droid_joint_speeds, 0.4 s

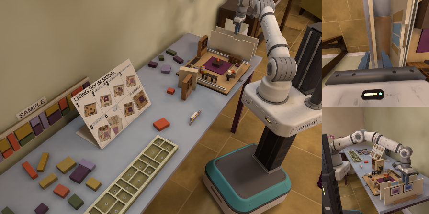R joints 114 65 46 0 69 -53, -235 -674 134, 0 1 -100, 87 49 1, 32. Torso joints 572. Base. Camera 1087 750 1102, -33 -66 -68, -90 44 1

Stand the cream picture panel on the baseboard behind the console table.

[0.00, 0.09, 0.03, 0.00, -0.11, 0.00, 0.71, 0.000, 0.000, 0.000, 0.000]
